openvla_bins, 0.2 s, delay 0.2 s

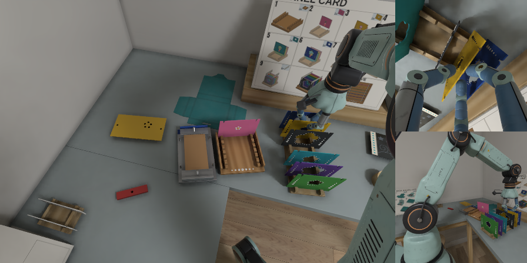R 344 -33 666, 0 55 83, 10 -83 55, 18, tips 0 -17 147, 14 9 147, -15 9 147. Base. Camera 638, 0 -56 -83

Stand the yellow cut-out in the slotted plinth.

128 128 128 128 128 128 12 128 130 128 126 127 128 130 127 128 128 128 128
